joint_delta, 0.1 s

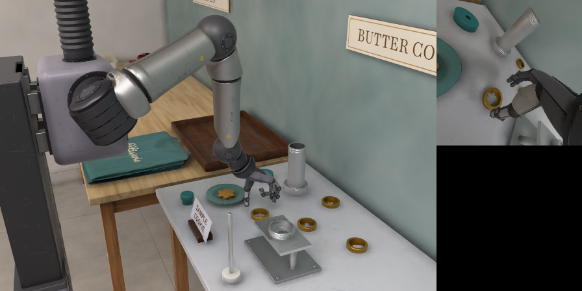R joints 118 -13 16 112 33 35 -17, 461 -22 852, 0 0 -100, 100 -1 0, 64, tips 13 1 104, 20 78 105, 5 78 105, -8 34 56. Torso joints 837. Base. Camera -6 -982 1488, 31 86 -40, 93 -36 -3

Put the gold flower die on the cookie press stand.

R481503496490492507501501t500500500i500500500m500500500r500500500 B500500500
